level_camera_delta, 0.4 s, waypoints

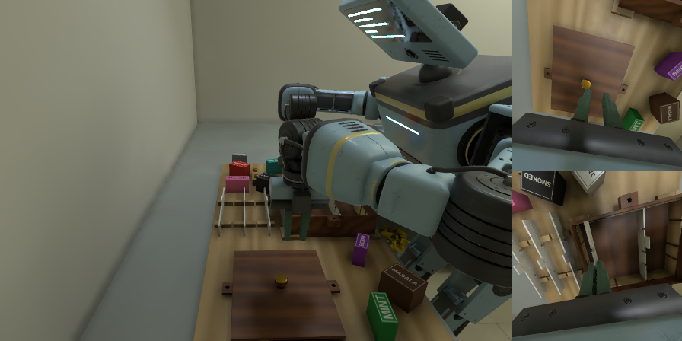R 127 371 844, -1 100 1, 100 1 3, 3. L 88 369 539, 0 100 1, 100 0 4, 21. Base. Camera 511, 1 39 92, 100 -2 0

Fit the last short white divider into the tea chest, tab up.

R534501502501501500497
